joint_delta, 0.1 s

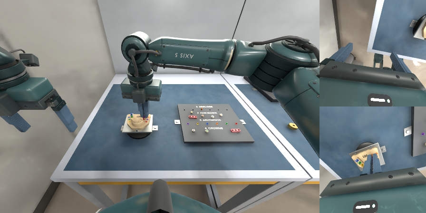R joints 103 6 -90 86 -77 92 -92, 420 53 66, -1 0 -100, -13 -99 0, 4. L joints -8 125 26 128 -53 81 -134, 311 277 124, 0 0 -100, 0 -100 0, 110. Torso joints 274. Base. Head 0 40. Camera 114 0 352, 77 0 -64, 0 -100 0

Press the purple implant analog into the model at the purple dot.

R491500494502493492500496 L498501500498500499499500 B500500500
